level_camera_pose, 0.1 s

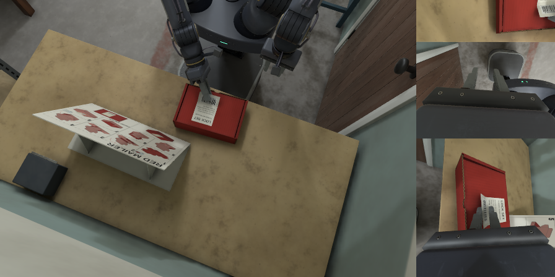R 6 949 409, 32 69 -65, -22 -62 -76, 14. L 224 863 467, 0 100 0, -90 0 44, 36. Base. Camera 1049, 1 97 26, 100 -1 0
R502737352532569435478438424014 L556716367500600500410500544036 B500500500

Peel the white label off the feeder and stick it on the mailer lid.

R501737353
